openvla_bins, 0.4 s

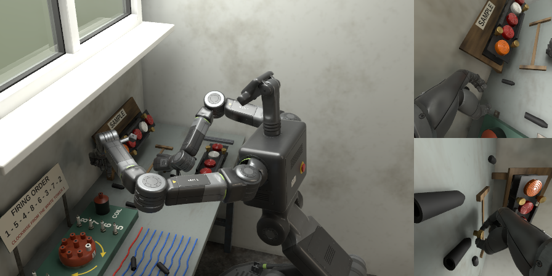R -193 137 1946, 3 16 99, -100 -4 3, 10, tips 16 28 124, 16 62 125, 6 44 65, -10 41 58, -22 41 52. L -396 128 1697, -2 86 51, 53 44 -73, 35, tips 14 -22 124, 24 -72 126, 6 -72 125, -10 -40 66, -22 -39 59. Base. Camera 1132, 2 -86 -51

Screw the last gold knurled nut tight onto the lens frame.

128 128 129 128 128 128 0 128 128 128 128 128 128 128 128 128 128 128 128 128 128 128 128 128 128 128 128 128 94 128 128 128 128 128 128 128 128 128 128 128 128 128 128 128 128 128 128
